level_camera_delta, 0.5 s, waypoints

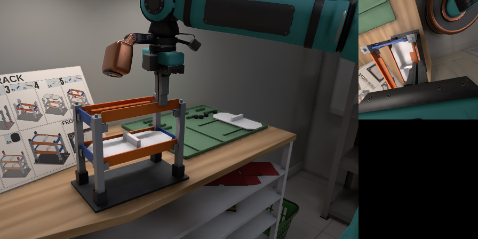R -35 206 739, 0 100 0, 62 0 -79, 3. Camera 446, 1 33 95, 100 -4 0

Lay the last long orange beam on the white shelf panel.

R499517500500500500497
